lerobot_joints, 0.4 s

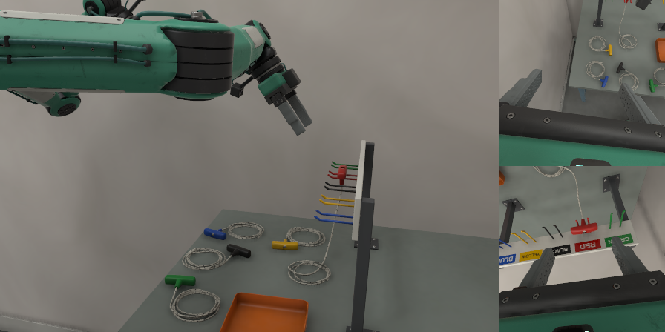R joints 87 6 -86 70 -129 97 -85, 755 -19 319, 47 -33 -82, 57 82 0, 82. L joints 36 55 -6 137 -113 93 13, 509 293 433, 67 -29 -68, -53 -83 -18, 110. Torso joints 738. Camera 353 -877 511, 30 91 -29, 95 -31 0
{"right_j1.pos": 86.9, "right_j2.pos": 6.3, "right_j3.pos": -85.8, "right_j4.pos": 70.1, "right_j5.pos": -129.5, "right_j6.pos": 96.6, "right_j7.pos": -84.5, "right_grip.pos": 74, "left_j1.pos": 35.5, "left_j2.pos": 55.2, "left_j3.pos": -5.9, "left_j4.pos": 137.0, "left_j5.pos": -112.8, "left_j6.pos": 92.9, "left_j7.pos": 12.9, "left_grip.pos": 100, "t1.pos": 737.6}

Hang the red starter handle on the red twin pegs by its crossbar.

{"done": true}
